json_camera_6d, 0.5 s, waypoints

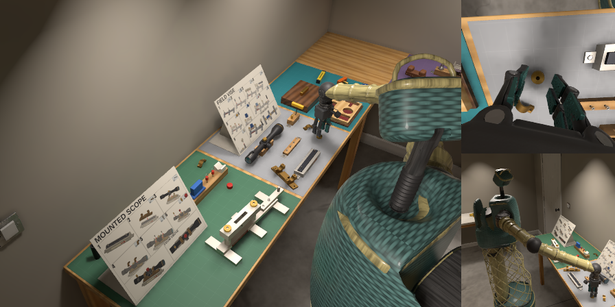R 459 -121 2085, 0 76 66, -80 39 -45, 47. Base. Camera 1347, 1 -75 -66
{"arm": {"position": [0.459, -0.121, 2.085], "rotation": [0.596, 0.525, -0.608, -0.803, 0.393, -0.448], "gripper": 0.047}, "base": [0.000, 0.000, 0.000]}

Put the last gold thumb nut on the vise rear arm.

{"arm": {"position": [0.457, -0.094, 2.109], "rotation": [0.595, 0.527, -0.606, -0.803, 0.394, -0.447], "gripper": 0.047}, "base": [0.000, 0.000, 0.000]}
